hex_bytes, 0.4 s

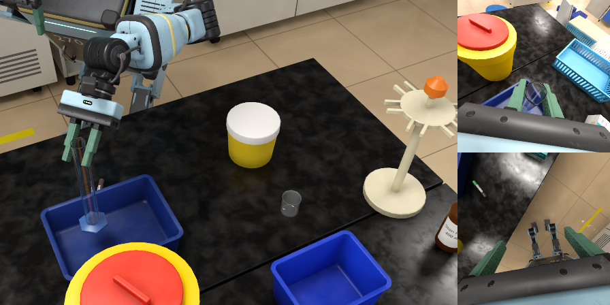R -463 753 1143, 0 100 0, -96 0 28, 110. L -254 788 746, -23 64 -73, -96 -1 29, 30. Camera 1101, 3 71 70, 100 -5 0

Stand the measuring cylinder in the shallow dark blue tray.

8008018008008008000006267F7A086F57F98E1C8C
